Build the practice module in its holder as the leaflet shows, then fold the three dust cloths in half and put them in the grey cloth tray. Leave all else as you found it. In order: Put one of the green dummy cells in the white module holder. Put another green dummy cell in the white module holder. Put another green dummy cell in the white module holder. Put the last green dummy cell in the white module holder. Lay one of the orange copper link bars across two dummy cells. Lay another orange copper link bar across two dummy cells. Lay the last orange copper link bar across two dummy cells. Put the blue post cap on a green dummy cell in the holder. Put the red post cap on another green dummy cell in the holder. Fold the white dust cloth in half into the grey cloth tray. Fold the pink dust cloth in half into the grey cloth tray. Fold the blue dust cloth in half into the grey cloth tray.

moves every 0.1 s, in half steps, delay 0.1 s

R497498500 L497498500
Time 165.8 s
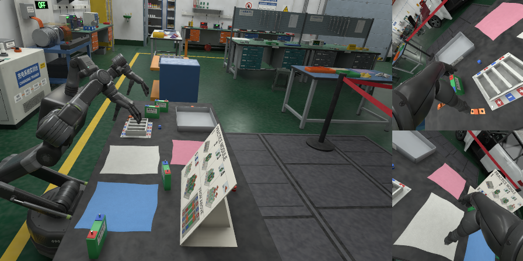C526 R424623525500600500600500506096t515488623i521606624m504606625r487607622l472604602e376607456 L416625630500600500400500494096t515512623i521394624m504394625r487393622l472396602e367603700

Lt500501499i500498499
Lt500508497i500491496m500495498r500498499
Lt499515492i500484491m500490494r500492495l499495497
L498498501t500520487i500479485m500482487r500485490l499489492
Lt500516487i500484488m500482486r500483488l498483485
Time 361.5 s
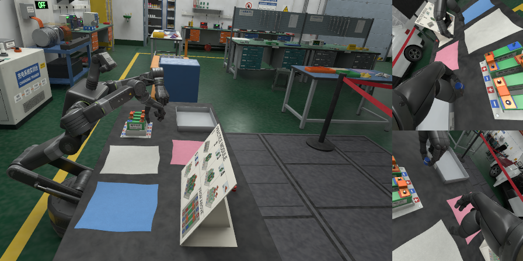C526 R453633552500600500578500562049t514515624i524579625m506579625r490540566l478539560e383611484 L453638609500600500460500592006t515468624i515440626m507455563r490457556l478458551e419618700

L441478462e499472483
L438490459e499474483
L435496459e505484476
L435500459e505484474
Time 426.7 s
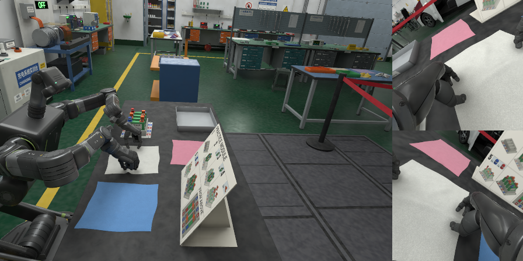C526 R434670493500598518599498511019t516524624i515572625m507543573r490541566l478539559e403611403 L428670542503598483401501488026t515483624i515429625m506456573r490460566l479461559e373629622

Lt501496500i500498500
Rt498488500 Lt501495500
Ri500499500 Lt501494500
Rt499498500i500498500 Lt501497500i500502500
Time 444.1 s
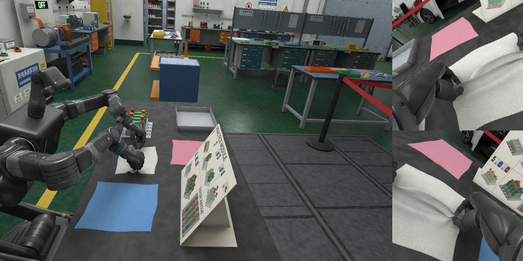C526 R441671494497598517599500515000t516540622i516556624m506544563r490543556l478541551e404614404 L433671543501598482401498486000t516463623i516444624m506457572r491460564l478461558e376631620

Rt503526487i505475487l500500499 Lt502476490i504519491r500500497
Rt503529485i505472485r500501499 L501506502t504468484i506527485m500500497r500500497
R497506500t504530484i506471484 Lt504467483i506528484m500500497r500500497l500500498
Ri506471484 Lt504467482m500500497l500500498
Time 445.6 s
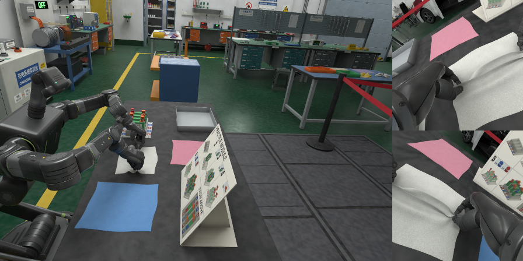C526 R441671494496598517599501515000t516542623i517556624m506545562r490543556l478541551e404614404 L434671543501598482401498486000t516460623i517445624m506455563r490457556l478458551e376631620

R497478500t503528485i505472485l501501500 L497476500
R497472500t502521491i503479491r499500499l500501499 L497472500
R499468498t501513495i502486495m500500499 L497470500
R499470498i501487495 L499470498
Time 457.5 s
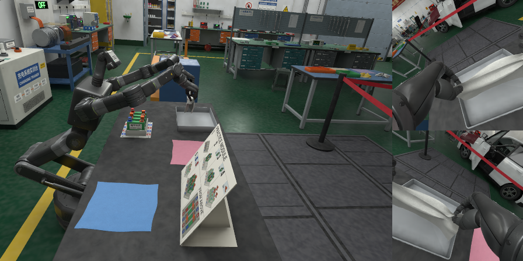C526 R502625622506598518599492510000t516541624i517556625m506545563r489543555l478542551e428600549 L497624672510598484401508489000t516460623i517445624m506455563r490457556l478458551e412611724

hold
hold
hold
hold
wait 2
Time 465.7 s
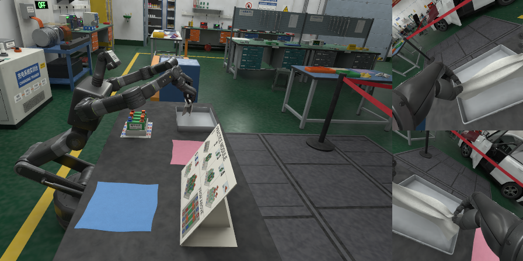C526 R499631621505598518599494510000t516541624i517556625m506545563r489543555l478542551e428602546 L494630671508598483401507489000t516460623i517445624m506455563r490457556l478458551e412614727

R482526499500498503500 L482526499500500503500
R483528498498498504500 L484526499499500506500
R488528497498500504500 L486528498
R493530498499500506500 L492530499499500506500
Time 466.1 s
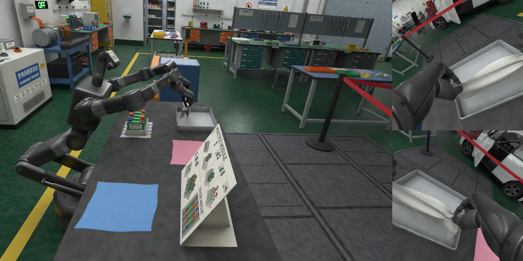C526 R496636621503598518599496510000t516541624i517556625m506545563r489543555l478542551e428604543 L491636671506598483401504489000t516460623i517445624m506455563r490457556l478458551e411617729

R500530500e505508504 L497530500
R508528501501500504500 L506530501500500503500
R516524501500500503500 L513528500500500503500
R520524503499500506500 L518524501499502506500
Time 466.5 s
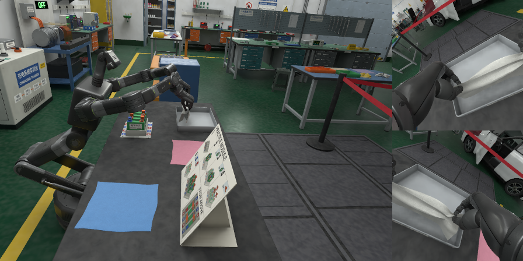C526 R496642621500598517599499510000t516541624i517556625m506545563r489543555l478542551e429606543 L490642671504598483401502489000t516460623i517445624m506455563r490457556l478458551e411620730

R521522501499498506500 L521522501499502506500
R522520503 L522520503499500506500e512504483
R524518502500500503500 L524520502501500504500e511504484
R524518502498500504500 L524518502501500504500
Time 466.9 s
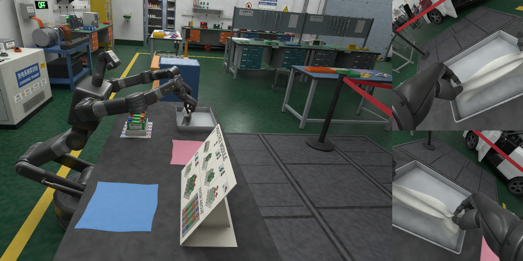C526 R500647622496598517599502511000t516541624i517556625m506545563r489543555l478542551e431609546 L494647671500598482401498490000t516460623i517445624m506455563r490457556l478458551e413622728

R524520502499500506500 L524518502500500503500
R524518502 L524518502498500504500
R523520500501500504500 L522520503498500504500
R521520501 L522520503499500506500
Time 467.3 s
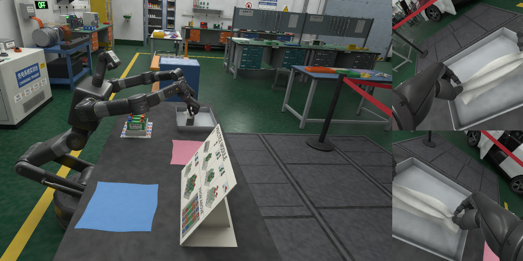C526 R505651622493598516599505511000t516541624i517556625m506545563r489543555l478542551e433612550 L499651671497598482401495490000t516460623i517445624m506455563r490457556l478458551e415623724

R522520503500500503500 L524520502
R524520502500500503500 L524520502500500503500
R522520503499500506500 L524520502500500503500
R522520503 L522520503501500504500
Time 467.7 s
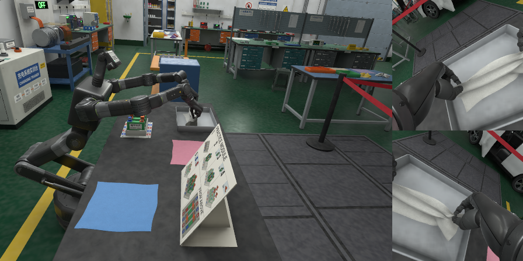C526 R510655622490598516599508511000t516541624i517556625m506545563r489543555l478542551e435615554 L504655672494598482401492490000t516460623i517445624m506455563r490457556l478458551e418625721

R522520503500500503500 L522520503501500504500
R523518500500500503500 L522522503501500504500
R521520501499500506500 L522520503500500503500
R521520501 L524520502498500504500
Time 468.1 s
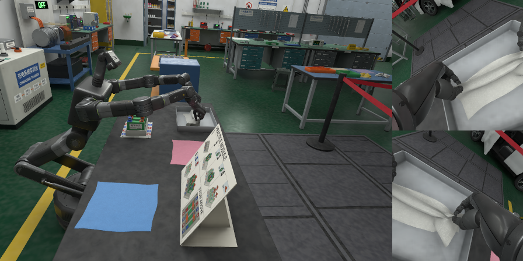C526 R514660623487598516599511511000t516541624i517556625m506545563r489543555l478542551e437618559 L509660672491598482401489490000t516460623i517445624m506455563r490457556l478458551e420627716

R522520503500500503500 L524520502499502506500
R524520502500498503500 L522520503
R524518502499498506500 L522518503501500504500
R522516503 L521516501
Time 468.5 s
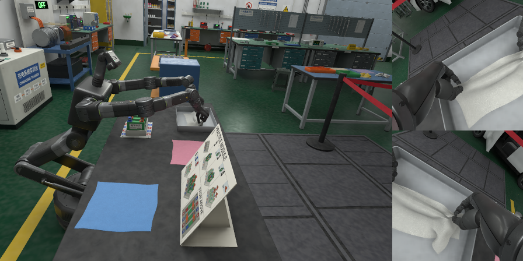C526 R519664623484598516598514512000t516541624i517556625m506545563r489543555l478542551e438621567 L514664673487597481401485491000t516460623i517445624m506455563r490457556l478458551e423628709

R520514503500500503500 L521514501500500503500
R516510501 L516510501
R510508500 L513508500
R507506500 L508504501500500500500
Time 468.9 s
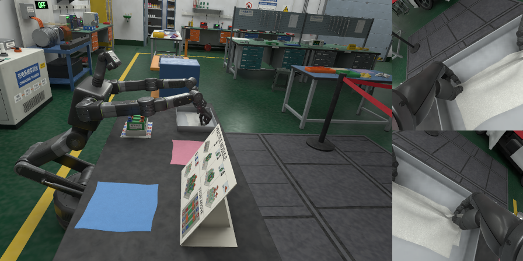C526 R524667624481597515598517512000t516541624i517556625m506545563r489543555l478542551e438624577 L518667673485597481402483491000t516460623i517445624m506455563r490457556l478458551e426628701

R502504499500500500500 L503504500
R499500498
hold
hold
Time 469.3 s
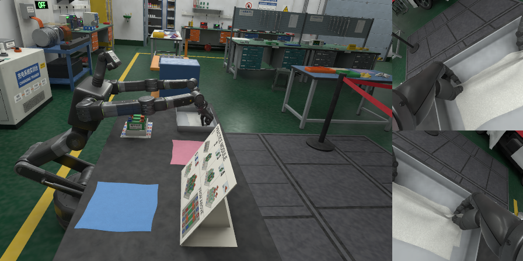C526 R526668624481597515598517512000t516541624i517556625m506545563r489543555l478542551e437625584 L520668673485597481402483492000t516460623i517445624m506455563r490457556l478458551e426628697

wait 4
L494496499
L493496498
hold
hold
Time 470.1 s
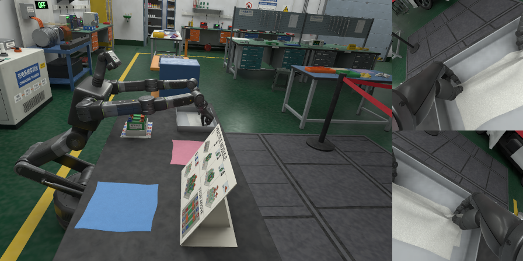C526 R526668624481597515598517512000t516541624i517556625m506545563r489543555l478542551e437625585 L520668673485597481402483491000t516460623i517445624m506455563r490457556l478458551e426628698

hold
Rt500514494i501486494m500500501r500500501 Lt504469484i506528485
Rt500507497i500492497m500501503l500499501 L497498500t503473487i504524488
R493498498t499497500i499501500m500499506r500499505l501498504 L500496500t502480492i503518492m500500502r500501502l501501501
R495498496500500497500t500494501i500504501m500498509r500498506l501498505 L500496500500500497500t501495498i501505498m500501507r500501504l501501503
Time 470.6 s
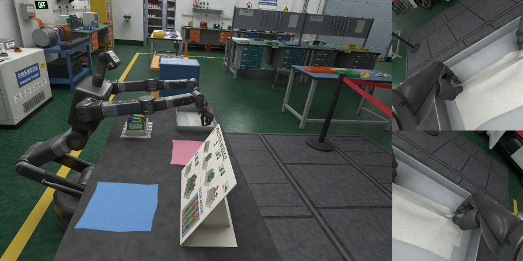C526 R526668624481597515598517512000t515540624i516556625m506545564r490543557l478542552e437625585 L520668673485597481402483491000t516460623i517445624m506455563r490457556l478458551e426628698

Rt500490501i499508501m500499505l501498507 Lt498508501i497493501m500501508r500503507l501502507
R496498495500502497500t500494501i499505501 L497498500t498507501i495495501r500502508
Rt500493500i499506500m500500502r500500502 L499496498500498497500t499513501i496489501m500500505r500501505l500501504
R496496498500500497500t500499500i500501500m500499503r500500502 L499496498t499505500i498496500m500500502r500500502l500501502
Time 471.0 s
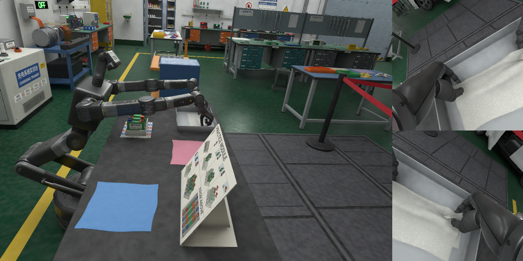C526 R526668624483597515598516511006t515532625i515562626m506544571r490541562l478539559e438625583 L521668673486597481402484491003t515466624i516440625m506456571r490460564l479460558e426628697

Rt500494500i500506500r500500502 L498496501t500507500i499493500m500500502r500500501
R496498498500500497500r500500502 L499498498500500497500m500501501r500500501
Ll500500501
Rr500499501 L496498501
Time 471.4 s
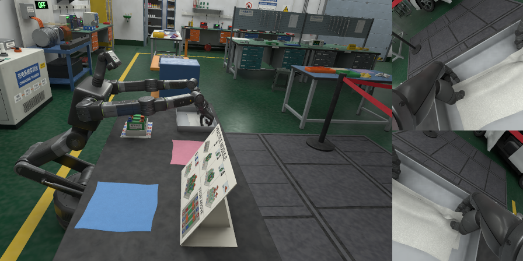C526 R527668624484597516598514512014t515526625i515568626m506543574r490541565l479539559e438625582 L522668673488597481401486491015t515474624i515433625m507456574r490460566l479461559e426628697

hold
R493496498
R495494496500500497500 L497494500
R498490497t500499500 L500490500500500497500t500501500i500499500
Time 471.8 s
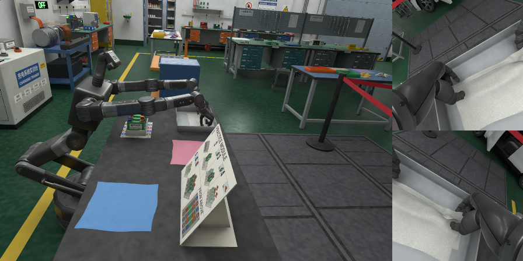C526 R527668624484598516598514511015t515525625i515568626m506543574r490540566l479539559e438625582 L522668674488597481401486490015t515475624i515432625m507457574r490460566l478461560e426628697

R502482499501500494500 L503482498501500492500
R501476502501500492500 L504476499501500492500
R500472500500502490500 L501472502501500492500
R498470497501502492500 L497470500501500494500
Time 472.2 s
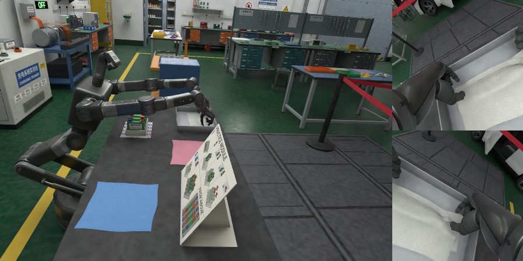C526 R528665624488598516599510511016t515525625i515568626m506543574r490540566l479539559e438624581 L523665674492598482401490490017t515475624i515431625m507457574r490460566l478461560e426628698

R496470498 L494470499501498494500
R494468499502500496500 L496468501501498494500
R493468500500500497500 L494468499
R493468498499500496500 L494468499500500497500
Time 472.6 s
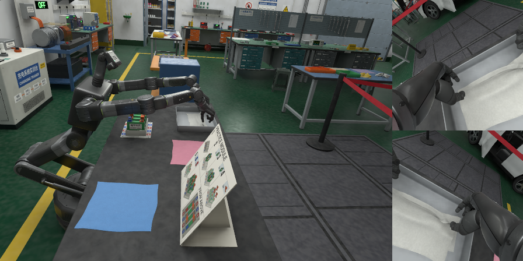C526 R529660624492598517599507511016t515525625i515568626m506543574r490540566l479539559e438622578 L523660674496598482401494490017t515475624i515431625m507457574r490460566l478461560e426626699

R493472498 L496470498500500497500
R493476498500500497500 L496474498500500497500e497484492
R494480499 L494480499500500497500
R494484499500500497500 L496484501
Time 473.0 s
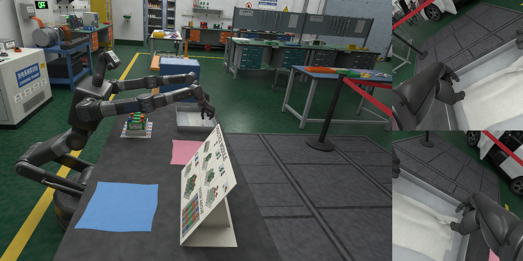C526 R528655624493598516599505511016t515525625i515568626m506543574r490540566l479539559e437619578 L523655674497598482401495490017t515475624i515431625m507457574r490460566l478461560e425623699

hold
hold
hold
R496498498
hold
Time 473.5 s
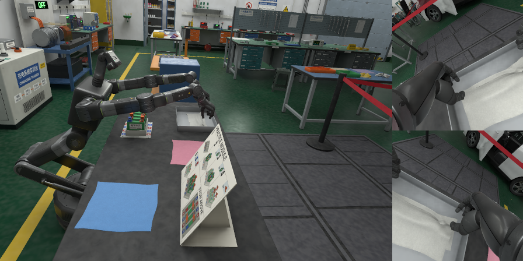C526 R528654624494599516599504511016t515525625i515568626m506543574r490540566l479539559e437618577 L523654674498598482401496490017t515475624i515431625m507457574r490460566l478461560e425622699

hold
hold
hold
R493498498e498498504
R492498496e499496498
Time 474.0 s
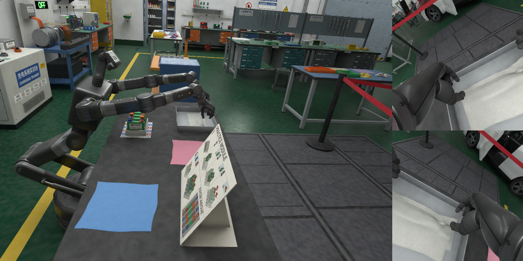C526 R528654624494598516599504511016t515525625i515568626m506543574r490540566l479539559e437618577 L523654674498598482401496490017t515475624i515431625m507457574r490460566l478461560e425622699

hold
R493498498
hold
hold
R493498498499500498500t500501500 L490494497t500501500i500499500
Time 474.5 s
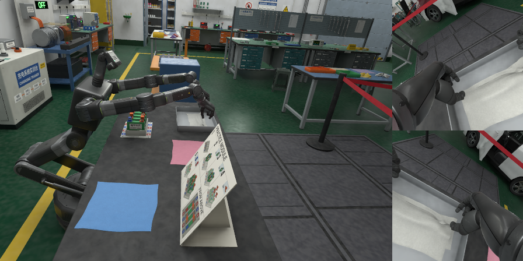C526 R528654624494598516599504511016t515525625i515568626m506543574r490540566l479539559e437617576 L523654674498598482401496490017t515475624i515431625m507457574r490460566l478461560e425622699

R489500496495500496500t500502500i500498500 L486490495499500498500
R485500494489500496500 L481484495i500499500
R481500492484500495500t500503500i500496500 L477480493499500498500t500502500i500498500
R477504490481500495500t500505499i500495499 L473474491499500498500
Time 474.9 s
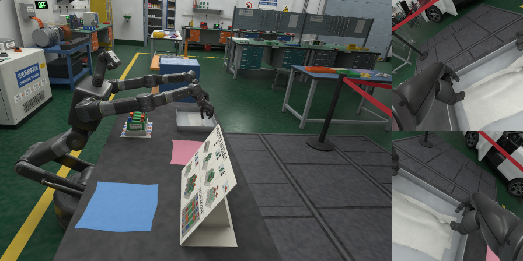C526 R527654623496599513599503510014t515526625i516567626m506543574r490540566l479539559e437617573 L522652673498598482401496490018t515476624i515430625m507457574r490460566l478461560e424622702

R473506488477500493500t501512497i501488497m500500498r500500498l500500498 L469470489497500500500t500502500i500498500
R473506485474500492500t500504500i500497500m500501501r500500501l501500500 L466468488497500500500
R473504488473500491500t501506498i501494498m500501500r500500499l501500500 L465466487496500498500t501502500i500498500
R473506488474500492500t499496501i499503501m500500501r500500501l500500501 L463468488i500499500
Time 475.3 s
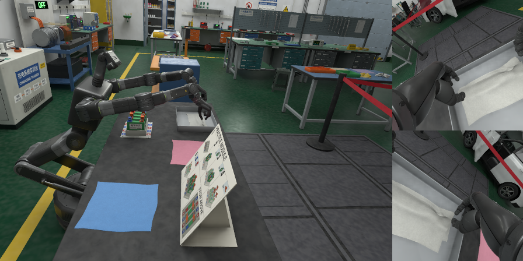C526 R523655621500600499599500510001t516535623i516558624m507543573r490540565l479539558e436614569 L517647671499598481401497490021t515478624i515428625m507457574r490460566l478461560e422620708

R474506490474500492500t500501501i500498501 L465468487497500500500t500502500i500498500
R477506490474500492500t499500502i499500502 L465468487497500500500
R478508491473500491500t500503501i500497501e496486511 L466468486t500502500i500498500
R478508491474500492500t500505500i501494500e494484512 L465468487496502498500
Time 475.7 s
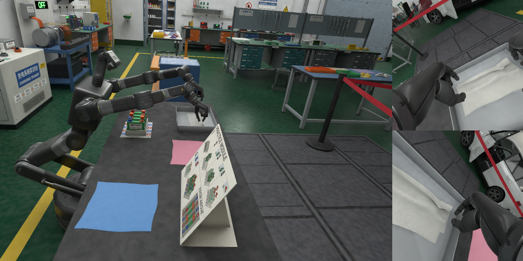C526 R519657618506598481599496511002t515534624i516558626m507543574r490540566l478539559e436611567 L511642669500598479401498489024t515480624i515426625m507457574r490460566l478461560e420618713

R477512490475500491500t500506500i501493500 L465468487t500502500
R476522488481500495500t500505500i501494499 L467470487497500500500
R477530487485500497500t500505500 L473472488497500500500i500499500
R481532489489500499500t501511496i502489496m500500499r500500499l501500499 L477476490t500501500
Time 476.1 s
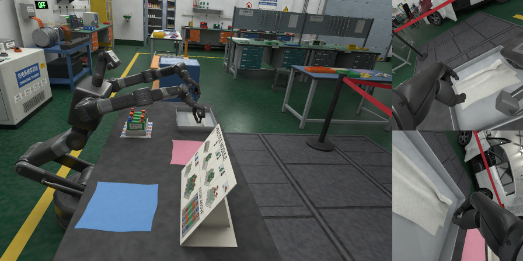C526 R515659616511593466599492512000t515539625i517552626m507543574r490540566l478539559e435608568 L505636667501597477401499490026t515482624i515425625m507457574r490460566l478461560e418617717

R485528491490500497500t500505498i500497499m500500497r500500497l501500497 L480480493
R489520496t500503499i500501500m500500498r500500498l501500498 L484486495
R492512496496500498500m499500500r500501500l500501500 L486490495
R496506498m500500502r500500502l500500502
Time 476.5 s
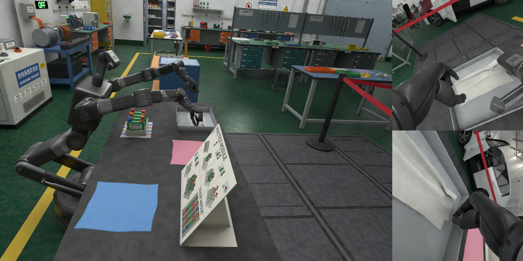C526 R513665614513591460599492512000t515539625i517550625m507543572r490540563l479539557e435609567 L501633665501597476400499490027t515482624i515424625m507457574r490460566l478461560e417615718

Rt500503499
R497498500 L499498498499500498500
Rm500500501r500500501
Rt500504499
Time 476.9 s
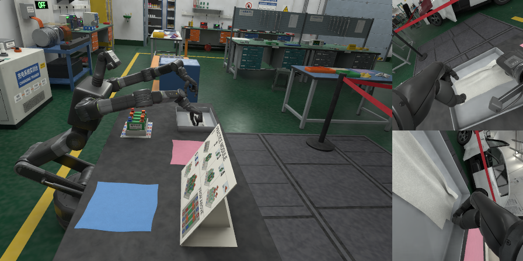C526 R513666614513590459599492512000t515538625i517550625m507543573r490540565l479539559e435610567 L500632665501597476400499490027t515482624i515424625m507457574r490460566l478461560e416615719

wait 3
R499498498t500503499
R502498499 L499498498
hold
Rt500504499
